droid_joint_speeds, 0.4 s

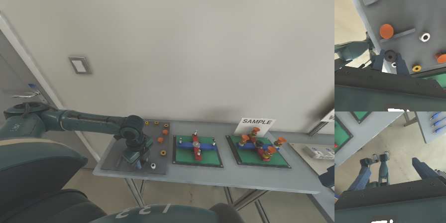R joints 108 71 -83 126 -70 106 -121, 331 -279 258, 0 0 -100, 0 -100 0, 110. L joints 64 69 -83 139 71 -85 149, 289 238 44, 0 0 -100, 98 -19 0, 29. Torso joints 413. Base. Camera 108 36 505, 72 33 -61, 42 -91 0

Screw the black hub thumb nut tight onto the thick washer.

[0.00, 0.00, 0.00, 0.00, 0.00, 0.00, 0.00, 0.00, 0.40, -0.57, 0.17, -0.32, 0.43, -0.38, 0.45, 1.00, 0.001, 0.000, 0.000, 0.000]
